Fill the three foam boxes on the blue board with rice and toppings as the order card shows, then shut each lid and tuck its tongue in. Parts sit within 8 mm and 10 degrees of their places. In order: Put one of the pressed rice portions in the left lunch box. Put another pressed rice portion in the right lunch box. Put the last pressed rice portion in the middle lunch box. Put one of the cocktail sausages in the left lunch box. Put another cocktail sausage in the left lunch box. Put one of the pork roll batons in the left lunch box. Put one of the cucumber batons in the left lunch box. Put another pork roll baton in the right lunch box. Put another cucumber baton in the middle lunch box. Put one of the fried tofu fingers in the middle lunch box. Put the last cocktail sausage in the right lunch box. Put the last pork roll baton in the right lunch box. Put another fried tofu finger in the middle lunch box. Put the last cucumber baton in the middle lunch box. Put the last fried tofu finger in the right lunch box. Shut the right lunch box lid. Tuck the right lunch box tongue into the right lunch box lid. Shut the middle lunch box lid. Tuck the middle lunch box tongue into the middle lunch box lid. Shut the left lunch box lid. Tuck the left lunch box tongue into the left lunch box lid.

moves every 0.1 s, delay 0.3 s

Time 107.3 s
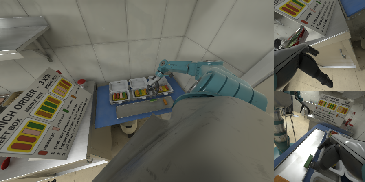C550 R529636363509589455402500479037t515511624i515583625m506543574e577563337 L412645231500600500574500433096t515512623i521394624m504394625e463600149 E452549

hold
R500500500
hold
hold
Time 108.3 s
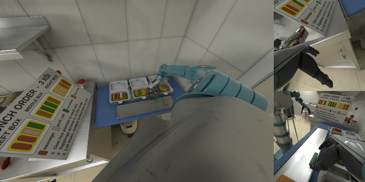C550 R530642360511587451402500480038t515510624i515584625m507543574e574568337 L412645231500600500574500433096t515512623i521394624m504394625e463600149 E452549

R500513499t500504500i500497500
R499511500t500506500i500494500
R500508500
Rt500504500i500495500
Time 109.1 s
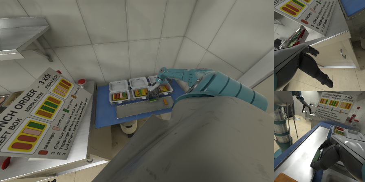C550 R530647359509587452402499479032t515514624i515579625m506543574e573571336 L412645231500600500574500433096t515512623i521394624m504394625e463600149 E452549

R501502500t500505500i500496500m500500499
R501499500t500499500i500501500m500500502
R501493500t500498500i500502500
R500484500t500497500i500502500
R499476500t500497500i500503500
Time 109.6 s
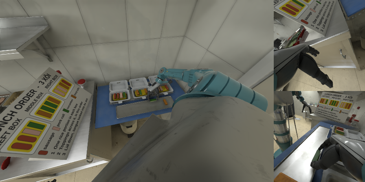C550 R530647359510587452402499478031t516515624i515578625m506543571e573571336 L412645231500600500574500433096t515512623i521394624m504394625e463600149 E452549

R500472500t500497500i500503500
R500477500i500503500
R500488500499500500500m500500501
hold
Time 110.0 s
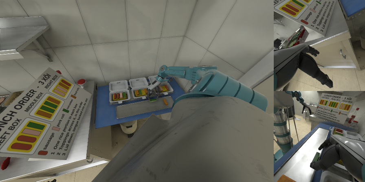C550 R530642359510587452402500479035t515512625i515581625m506543573e576567336 L412645231500600500574500433096t515512623i521394624m504394625e463600149 E452549

hold
R500500500
hold
hold
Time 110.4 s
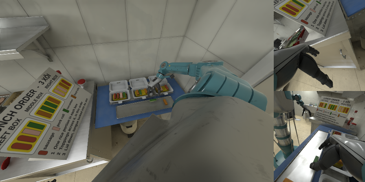C550 R530636359510587451402500479038t515510625i515584625m506543574e578562337 L412645231500600500574500433096t515512623i521394624m504394625e463600149 E452549

Re500505498
Re501511494
R500500500e501516492
Re500518491
Re498520490
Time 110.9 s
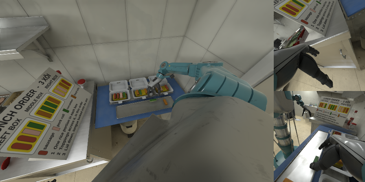C550 R530635359510586451402499479038t515510625i515584625m506543574e578563336 L412645231500600500574500433096t515512623i521394624m504394625e463600149 E452549

Re496521489
Re494521489
Re492522490
Re492519491
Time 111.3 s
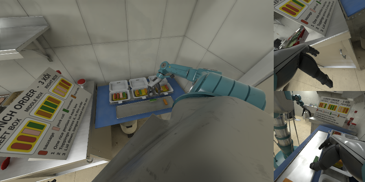C550 R530635359510587451402499479038t516510625i515584625m506543574e578570333 L412645231500600500574500433096t515512623i521394624m504394625e463601149 E452549

hold
hold
hold
R501499499510500501500t499498500i500502500
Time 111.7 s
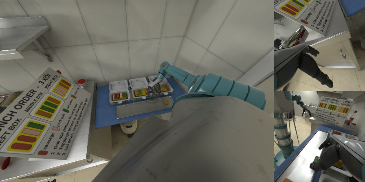C550 R530635359510587451402499479038t515510625i515584625m506543574e575579328 L412645231500600500574500433096t515512623i521394624m504394625e463600149 E452549

R501497497520501503500e530497476
R501496493530501506500t500498500i500501500
R500496492536501508500e537505448
R501499492538500508500e529512440
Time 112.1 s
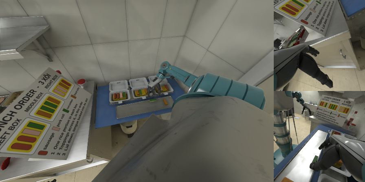C550 R530635359509591459402501479039t515510625i515585625m506543574e577579327 L412645231500600500574500433096t515512623i521394624m504394625e463600149 E452549

R502504493536500508500e519516437
R502513495526501505500
R501520498513501503500
R499516500504500501500
